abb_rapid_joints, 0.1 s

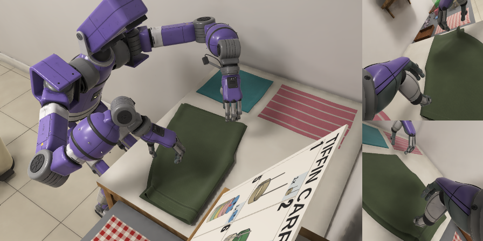R joints 105 51 -42 114 75 -89 21, 534 -169 932, 0 0 -100, 85 53 0, 55, tips 15 12 124, 21 82 125, 4 82 125, -12 82 122. L joints 133 45 -80 92 96 -67 -2, 600 114 931, 0 0 -100, -65 76 0, 55, tips 15 -12 125, 21 -82 125, 4 -82 125, -12 -82 122. Torso joints 257. Base. Camera 998 -720 1744, -43 59 -68, 83 56 -3
T_ROB_R: MoveAbsJ [105.1,51.2,-41.8,114.4,74.8,-89.3,20.6], vmax, fine, tool0;
T_ROB_R: g_MoveTo 55.2;
T_ROB_R: Set_thumb [15.0,11.9,124.1];
T_ROB_R: Set_index [21.2,82.0,125.2];
T_ROB_R: Set_middle [3.8,82.2,125.3];
T_ROB_R: Set_ring [-12.3,82.4,121.9];
T_ROB_L: MoveAbsJ [132.8,44.7,-80.5,91.8,96.0,-66.8,-1.8], vmax, fine, tool0;
T_ROB_L: g_MoveTo 54.8;
T_ROB_L: Set_thumb [14.5,-11.9,124.5];
T_ROB_L: Set_index [21.0,-81.6,125.3];
T_ROB_L: Set_middle [4.0,-81.8,125.4];
T_ROB_L: Set_ring [-12.3,-82.2,121.7];
Set_torso [256.7];
Set_base [0.0,0.0,0.0];

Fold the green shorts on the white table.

T_ROB_R: MoveAbsJ [103.8,50.3,-41.6,115.1,78.6,-87.7,14.0], vmax, fine, tool0;
T_ROB_R: g_MoveTo 56.4;
T_ROB_R: Set_thumb [15.1,11.6,124.1];
T_ROB_R: Set_index [21.2,82.5,125.2];
T_ROB_R: Set_middle [3.8,82.7,125.3];
T_ROB_R: Set_ring [-12.3,82.6,121.9];
T_ROB_L: MoveAbsJ [132.2,41.2,-81.0,86.9,99.7,-66.4,-9.8], vmax, fine, tool0;
T_ROB_L: g_MoveTo 56.4;
T_ROB_L: Set_thumb [14.6,-11.6,124.5];
T_ROB_L: Set_index [21.0,-83.2,125.3];
T_ROB_L: Set_middle [4.0,-82.1,125.5];
T_ROB_L: Set_ring [-12.3,-83.0,121.7];
Set_torso [260.2];
Set_base [-0.1,0.0,0.0];
